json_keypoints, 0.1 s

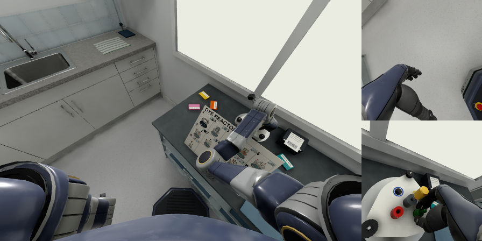R 479 -413 983, 1 3 -100, 26 -97 -3, 12, tips 15 31 124, 23 58 125, 6 58 124, -10 43 56, -22 42 51. L 29 468 594, -38 -44 -81, -38 -72 57, 96, tips 15 12 123, 21 -106 124, 4 -106 125, -13 -107 122, -28 -104 102. Base. Camera 104 4 1570, 57 2 -82, 4 -100 0
{"right": {"points": [478.4, -416.6, 1103.1, 475.0, -397.4, 983.6, 483.3, -428.4, 982.7], "thumb": [14.6, 31.1, 124.3], "index": [23.1, 58.4, 124.9], "middle": [5.8, 57.8, 124.4], "ring": [-10.1, 43.3, 55.6], "little": [-22.1, 41.7, 50.7]}, "left": {"points": [74.9, 520.5, 691.4, 6.9, 425.5, 627.4, 51.0, 509.6, 560.8], "thumb": [15.1, 12.0, 123.1], "index": [21.1, -105.7, 124.2], "middle": [4.0, -106.2, 125.3], "ring": [-12.5, -106.9, 121.5], "little": [-28.1, -104.4, 102.2]}, "base": [0.0, 0.0, 0.000]}

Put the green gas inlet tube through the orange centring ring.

{"right": {"points": [478.3, -416.0, 1099.7, 476.6, -402.7, 980.0, 481.8, -422.0, 979.5], "thumb": [14.9, 42.2, 121.2], "index": [22.1, 52.8, 122.9], "middle": [5.6, 52.7, 122.4], "ring": [-10.2, 43.5, 55.5], "little": [-21.7, 41.7, 50.6]}, "left": {"points": [75.0, 520.5, 691.4, 6.9, 425.5, 627.3, 51.1, 509.6, 560.7]}, "base": [-0.1, 0.0, 0.000]}
